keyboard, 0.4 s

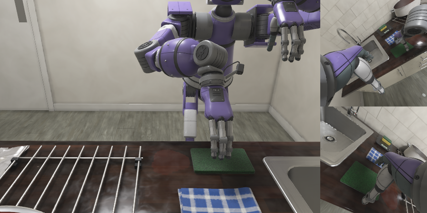R 155 349 546, 3 100 -2, 1 -2 -100, 96, tips 15 -19 119, 21 111 122, 4 113 121, -13 114 118. L 342 161 725, 0 100 0, -1 0 100, 96, tips 15 12 123, 21 -106 124, 4 -106 125, -13 -107 122. Camera 411, 0 42 91, 100 -1 0

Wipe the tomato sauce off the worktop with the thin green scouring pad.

R> a30 r55 w49 thumb 0 0 -1
